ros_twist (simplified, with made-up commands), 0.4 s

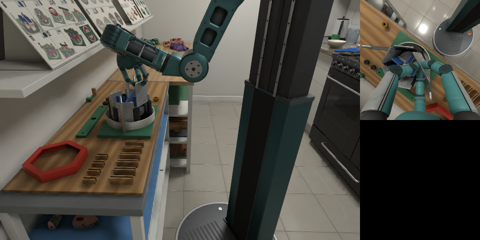R 312 -290 219, -34 -20 -92, 30 90 -31, 0, tips 0 -6 151, 10 6 152, -6 3 152. Base. Camera 525 600 527, -35 -81 -47, -92 40 0

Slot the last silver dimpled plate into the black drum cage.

twist: {linear: {x: -0.011, y: -0.022, z: -0.003}, angular: {x: -0.05, y: 0.00, z: -0.12}}
gripper: {position: 0.018}
thumb: {thumb_x: 0.000, thumb_y: 0.000, thumb_z: 0.000}
index: {index_x: 0.000, index_y: 0.000, index_z: 0.000}
middle: {middle_x: 0.000, middle_y: 0.000, middle_z: 0.000}
cmd_vel: {linear: {x: 0.000, y: 0.000}, angular: {z: 0.000}}
